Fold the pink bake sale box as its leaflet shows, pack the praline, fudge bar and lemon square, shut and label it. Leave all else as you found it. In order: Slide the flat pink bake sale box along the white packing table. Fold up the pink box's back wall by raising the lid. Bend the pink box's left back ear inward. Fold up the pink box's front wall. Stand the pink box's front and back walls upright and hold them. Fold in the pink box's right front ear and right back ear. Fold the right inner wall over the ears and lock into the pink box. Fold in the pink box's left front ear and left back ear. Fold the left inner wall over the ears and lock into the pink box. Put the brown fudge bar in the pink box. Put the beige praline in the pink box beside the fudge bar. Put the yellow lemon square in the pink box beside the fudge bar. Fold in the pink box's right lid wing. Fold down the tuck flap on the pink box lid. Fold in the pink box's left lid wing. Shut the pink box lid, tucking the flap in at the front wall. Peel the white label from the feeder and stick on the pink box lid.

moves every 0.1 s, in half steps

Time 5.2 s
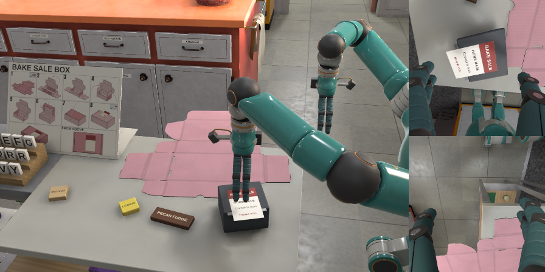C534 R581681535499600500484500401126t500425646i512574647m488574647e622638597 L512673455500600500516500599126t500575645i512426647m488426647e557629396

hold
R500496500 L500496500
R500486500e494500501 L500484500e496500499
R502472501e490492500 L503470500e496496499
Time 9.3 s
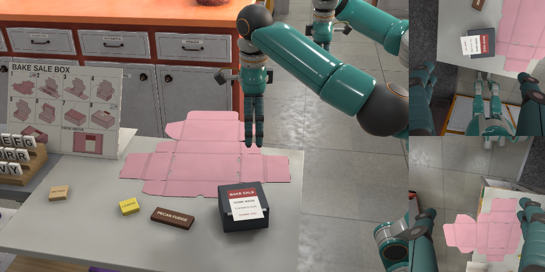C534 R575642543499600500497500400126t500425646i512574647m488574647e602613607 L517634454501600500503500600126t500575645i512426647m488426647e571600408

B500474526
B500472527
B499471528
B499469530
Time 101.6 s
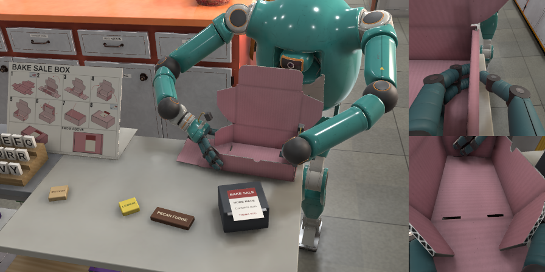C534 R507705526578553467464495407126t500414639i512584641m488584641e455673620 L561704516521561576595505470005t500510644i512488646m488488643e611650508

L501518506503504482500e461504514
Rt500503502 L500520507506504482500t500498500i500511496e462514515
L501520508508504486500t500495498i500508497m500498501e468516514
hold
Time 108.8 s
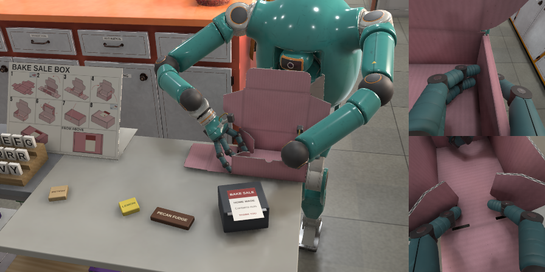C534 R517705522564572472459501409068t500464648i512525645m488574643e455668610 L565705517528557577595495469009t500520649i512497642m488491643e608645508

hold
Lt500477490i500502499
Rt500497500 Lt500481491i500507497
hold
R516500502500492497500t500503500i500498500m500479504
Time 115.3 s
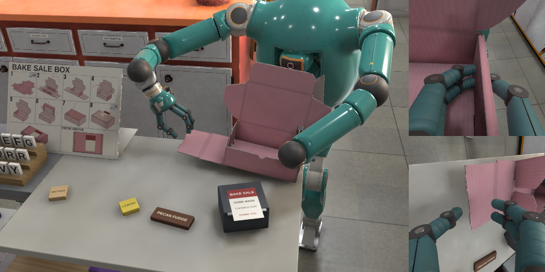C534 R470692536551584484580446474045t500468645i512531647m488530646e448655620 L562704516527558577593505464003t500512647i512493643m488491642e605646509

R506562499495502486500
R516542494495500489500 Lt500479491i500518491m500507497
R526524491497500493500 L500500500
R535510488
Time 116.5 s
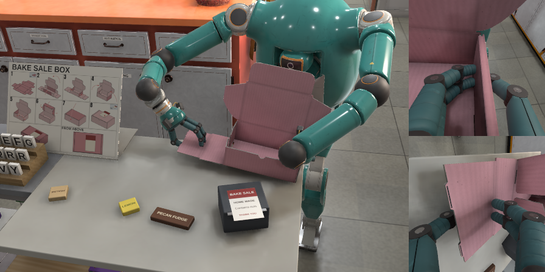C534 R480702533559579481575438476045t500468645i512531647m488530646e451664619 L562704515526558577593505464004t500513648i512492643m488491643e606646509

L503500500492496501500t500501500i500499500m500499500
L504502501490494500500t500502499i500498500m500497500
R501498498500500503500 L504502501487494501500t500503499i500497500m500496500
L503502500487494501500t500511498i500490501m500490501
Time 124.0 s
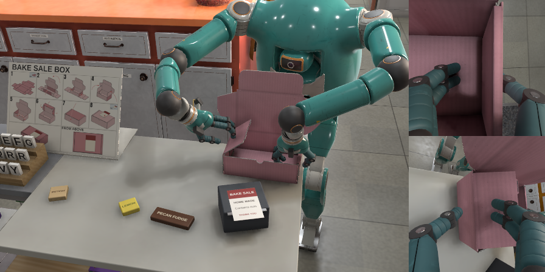C534 R506689523563572530578442476045t500469646i512531647m488530646e465649580 L556707509515591538595497469052t500535646i512467647m488466647e617631504

R523502495525494545500e535456451
R523506495525494545500e542448449
R522510496526496543500e550450447
R520518500526496539500e558460450
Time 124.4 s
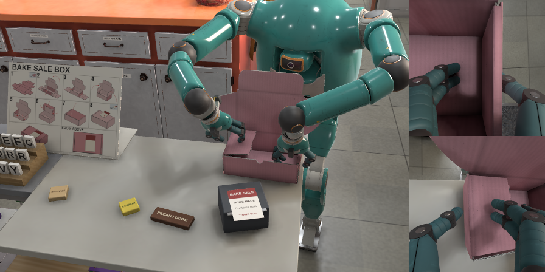C534 R510690523536581546593475472045t500469646i512531647m488530647e474639569 L556707509515591538595497469052t500535646i512467647m488466647e617631504

R515524503527498534500m500502500e560472454
R507524507522498524500e547490465
R500524510518498513500e532504479
R493524513514498505500e519508487
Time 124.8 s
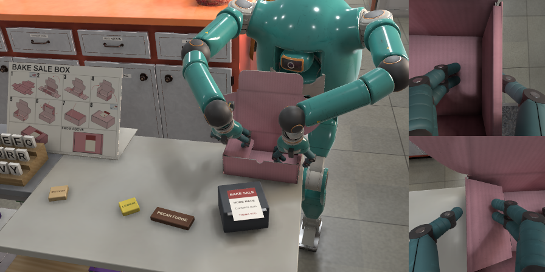C534 R512694525520577560596497472046t500469646i512531647m488533647e484636562 L556707509515591538595497469052t500535646i512467647m488465647e617632504

R492522511512500501500e512508494
R492518511510500500500m500498500e508506496
R495512506507500500500e507504497 Lm500484501
R496508502m500497500e504502498
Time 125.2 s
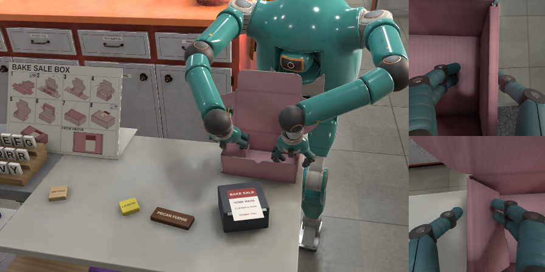C534 R511697527519573565596500472046t500469646i512531647m488533647e487637561 L556707509515591538595498469054t500535646i512467647m488462647e617631504

Rm500497500 Lm500487501
R498502499m500497500 Lm500491502
Rm500497500 Lm500496502
Rm500497500 Lm500500502
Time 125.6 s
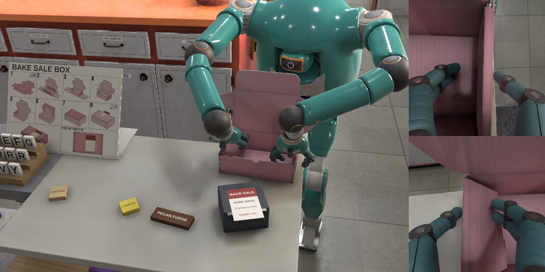C534 R511697527519573565596500472045t500469646i512531647m488531647e487637561 L556707509514591539595498469058t500535646i512467647m488453647e617632504

Rm500497500 Lm500503502
R498504499t500505500i500495500m500499500 Lm500506502
R497506500 Lm500508501
R496510505502500501500t500505500i500495500m500500499 Lm500510501
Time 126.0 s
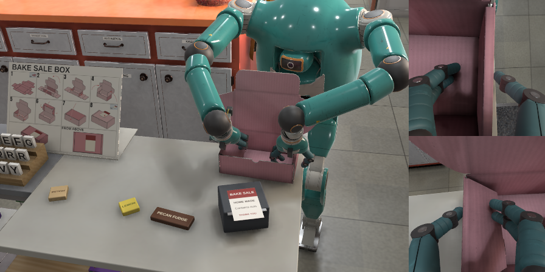C534 R511698528519573565596500472040t500472646i512527647m488531647e487637561 L555707509514591539595499469057t500535646i512467647m488455647e617632504

R496516509504500501500t500505500i500495500 Lm500512501
R495520514506500502500t500505500i500495500 Lm500513500
R497522515506502502500t500505500i500495500m500500501 Lm500515500
R497520515506502502500t500505500i500495500m500501501 Lm500517500
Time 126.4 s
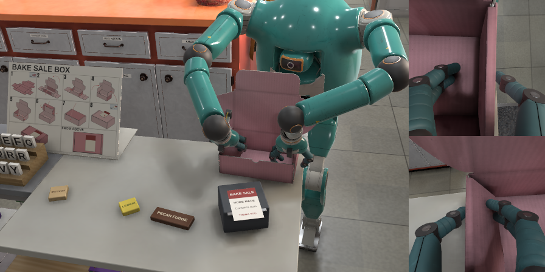C534 R510701531519571568596502471032t500478646i512522647m488533646e485639562 L555707510513591539595499469056t500535646i512467647m488457647e616632504

R495518514t500505500i500499500 Lm500518499
R495516511503500500500t500505500 Lm500520499
R494514508501500498500t500505500 Lm500521499
R494510505501500496500t500505500i500499500 Lm500518499
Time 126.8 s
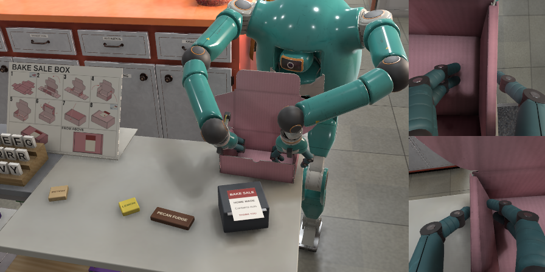C534 R509704533520570569596501471027t500484646i512523647m488534647e484641563 L555707510514591539595499469051t500535646i512467647m488467646e616632504

R493504503497500490500t500505500i500499500 Lm500514499
R494504501495500486500t500505500i500499500
R494504501494500484500t500505500i500499500
R494502501494500481500t500505500 Lm500511500
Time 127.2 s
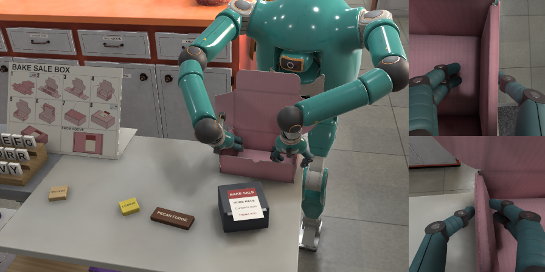C534 R508704533528569567595490470023t500490646i512526647m488534647e481642565 L555707510514591539595498469051t500535646i512467647m488468646e616632504

R494500501495498479500t500507497i500491498m500493499 Lm500510500
R497500500495498479500t500515492i500482495m500485497
R497498500495500479500t500522486i500473490m500479494 Lm500509500
R497496500496500482500 Lm500508500
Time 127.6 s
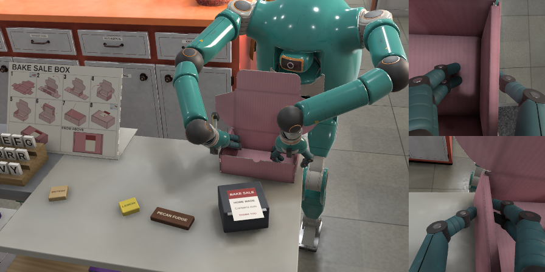C534 R508704533538567564593476471016t500494644i512526647m488527646e478644567 L555707510514591539595498469050t500535646i512467647m488469646e616632504

R498494499497498488500t500522487i500472490m500483495 Lm500507500
R498496499499498492500m500486496
Rm500491498 Lm500505501
Rt500520489i500475491
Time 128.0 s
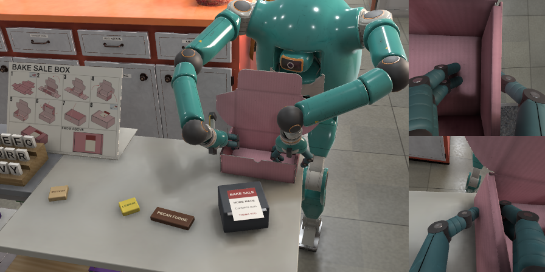C534 R508704533540565564591471471007t500496643i512522646m488519644e478645568 L555707510514591539595498469050t500535646i512467647m488470646e616632504

Lm500504501
Lm500503501
Rt500520488i500474490 Lm500502502
Lm500501502
Lm500500502
R500498497498500496500 Lm500499502
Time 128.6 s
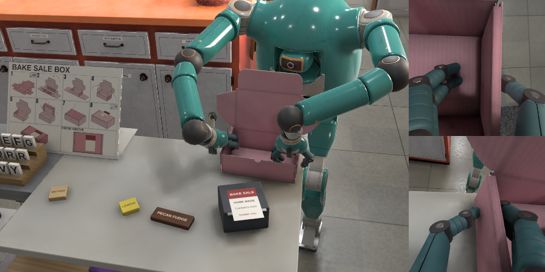C534 R507704533540565564592472472004t500498643i512521646m488518644e478645568 L555707510514591539595498469050t500535646i512467647m488470646e616632504

R500496497497500493500
R498496499499498492500 Lm500498502
R498496499499498492500
R498496499497500490500 Lm500497502
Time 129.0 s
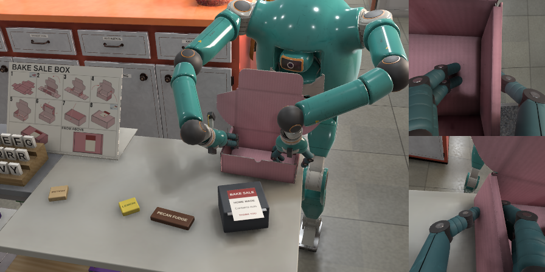C534 R507703533543564564590468472005t500498643i512521647m488517644e477645568 L555707509514591539595498469050t500535646i512467647m488469646e616632504

R498496499497500490500t500520488i500473489m500495499e494494505 Lm500497502
R497496500497500493500 Lm500496502
R497496498499500494500
Lm500495503
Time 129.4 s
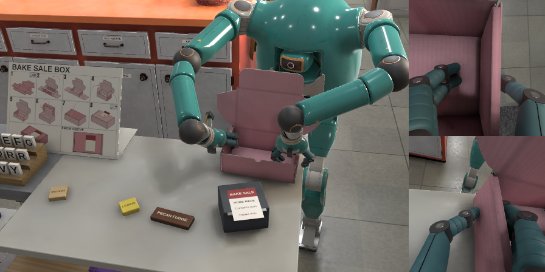C534 R508703533544564563589464473005t500497643i512521647m488517644e477645569 L555707509514591539595498469051t500535646i512467647m488468646e616632504

Lm500495503
hold
Ri500472488 Lm500494503
R498498499503500500500t500516491i500478492m500499500
R498498499509500509500t500512494i500481493m500503501 Lm500493503
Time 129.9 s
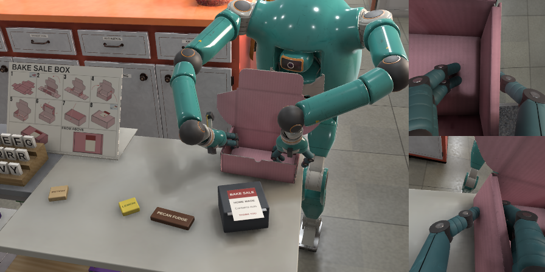C534 R507703533543564564590466473005t500497644i512521647m488518645e477645568 L555707509514591539595498469051t500535646i512467647m488468646e616631504

R501498498513500517500t500510495i500483494m500504501
R504502498518498523500t500508496i500484494m500504501 Lm500492503
R505504496520498524500t500507497i500486495m500504501e551492467
R505504496518498523500t500505498i500486495m500499499e555482465 Lm500491503
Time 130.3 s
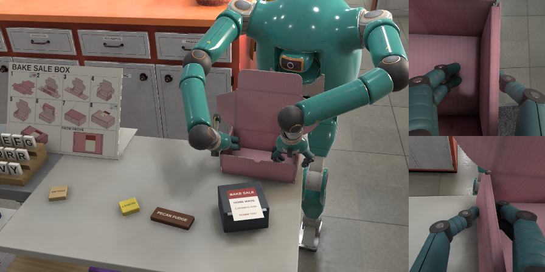C534 R508704533532562572594486470007t500496644i512519646m488522646e485644563 L555707509515591538595498469051t500535646i512467647m488468646e616632504

R507506497516498522500e558482468
R506508499514498518500i500489496m500498499e557488472 Lm500490502
R504510501512500514500e554494477
R504512501511500513500i500491497m500501501e557500479 Lm500490502
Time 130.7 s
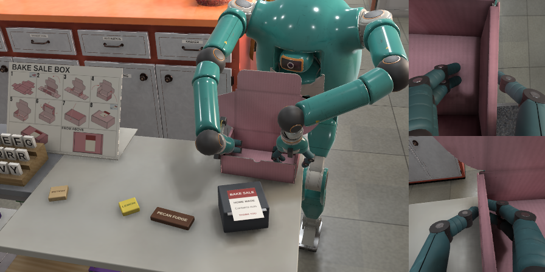C534 R508704534524559577595501469006t500496644i512518646m488520645e496641557 L556707509515591538595497469051t500535646i512467647m488467647e616632504

R506512499509498509500t500506498i500490497m500500501e553508484 Lm500490502
R506512499m500499500e536516491
Re522522496 Lm500489502
R505512504507496500500
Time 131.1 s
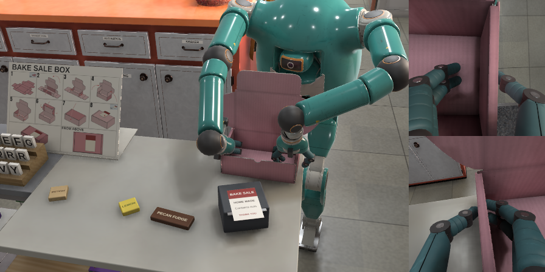C534 R508704533523560577595504469006t500496645i512518646m488520645e501639555 L556707509515591538595497470051t500535646i512467647m488468646e616632504

Rt500508496i500493498 Lm500488502
R505514504508496503500t500505498i500496499
R505516504510496507500t500501500i500499500m500499500 Lm500488502
R505518504511496513500t500498500i500501500m500501500
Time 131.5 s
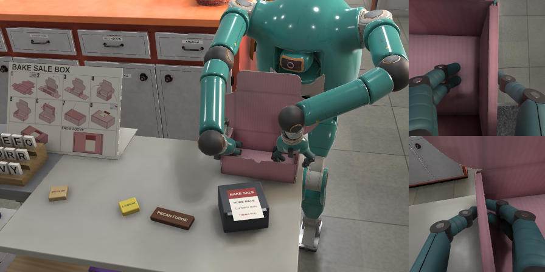C534 R507705533520560577595508469007t500496645i512519647m488521645e502639555 L556707509515591538595497470051t500535646i512467647m488467646e616632504

R505522506512496518500t500497500i500502500m500503500e533530495 Lm500487502
R505524511513496519500t500496500i500503500m500504500e536530494
R506526512516494516500m500502500 Lm500487503
R507526515516494512500 Lm500486503
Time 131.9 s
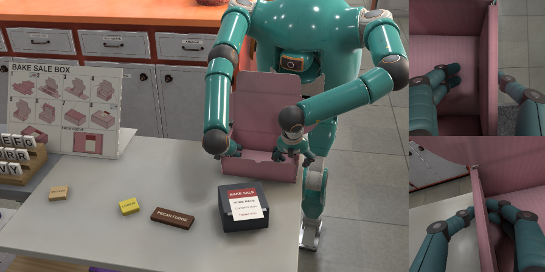C534 R507706532514563576592520466014t500492645i512522647m488525646e505638554 L556707509515591538595497470051t500535646i512467647m488467646e616632504

hold
hold
R508522516516492499500t500497500m500501500 Lm500485503
R509520514514490495500t500481500i500509499m500512500 L504518501
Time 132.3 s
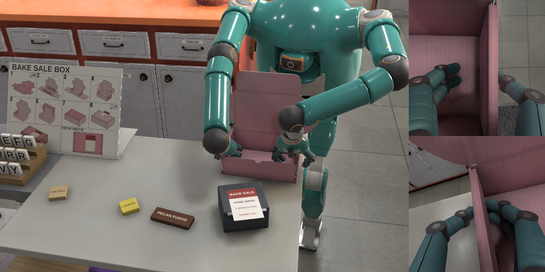C534 R507706532514564576592519466017t500490645i512522647m488525645e504636554 L556707509515591538595497470051t500535646i512467647m488467646e616632504

R508514513510490490500t500473500i500517500m500525500 L506518502m500484502
R509508514505490486500t500470500i500523500m500537499e485502504 L509518501502498494500
R509502511501490486500t500480500i500515500m500537498e473494507 L510512500m500485502
R508496506496490485500i500507500m500531497e473486510 L511504498501498496500
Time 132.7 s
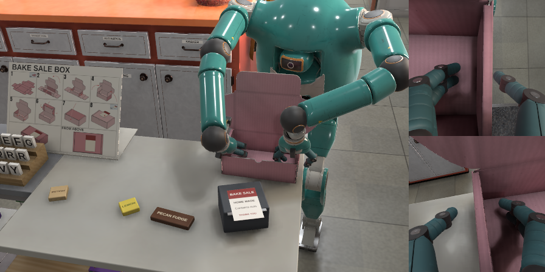C534 R508705533518565574595509469076t500459646i512543647m488560645e499633555 L557707509515591539596497471054t500535646i512467647m488462647e618631504

R506484499492492487500m500511499e477478505 L510488493
R501474491490494490500m500490502e476474510 L508470486m500492501
R500466483488498496500t500499500m500482503e479474509 L502446480497500500500m500504500
R498460476486498499500m500482502e481472509 L499432477495498504500m500511499
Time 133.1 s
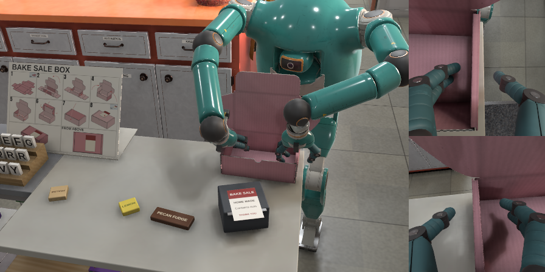C534 R508699530519570569596501472076t500456646i512543647m488555646e494627557 L558698505514592537596497471057t500535646i512467647m488456648e620627504

R495452467479498505500m500487501e480464510 L495426477494498508500m500511498
R489446457473500507500m500491500e475458514 L490428476494498508500m500508498
R487442453467500508500 L490444483494500505500m500504499
R485446455466500510500 L494466488
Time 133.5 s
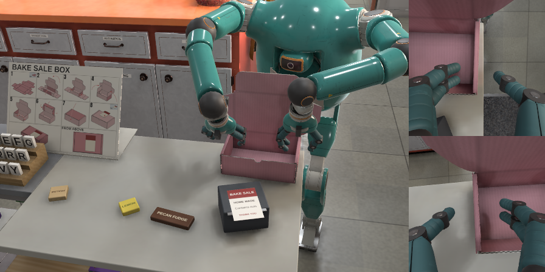C534 R506687520515584552596500473071t500456646i512543647m488544646e489617560 L557684501509594533596500472052t500535646i512467647m488465646e622620504

R490456463471500509500 L497482493499500502500
R495474477479500505500
R497488488489500502500
R498496496
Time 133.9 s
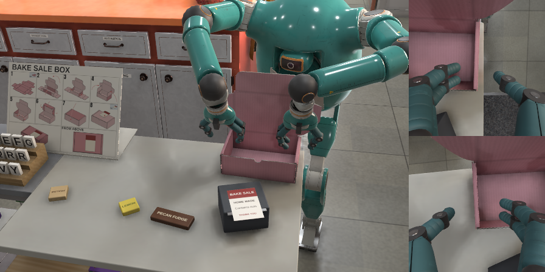C534 R504682515512591541596500473071t500456646i512543647m488544646e487609563 L556683500509594533596501473052t500535646i512467647m488466646e622618504

hold
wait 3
R500502503 L500504500
hold
hold
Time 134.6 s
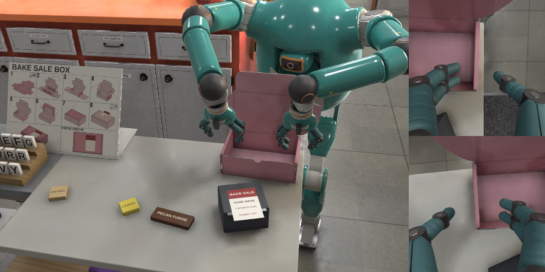C534 R505682515512591541596500473071t500456646i512543647m488544646e487609564 L556683500509594533596501472052t500535646i512467647m488466646e622619504

hold
B500499502
B502494509
R499502502 B504488518
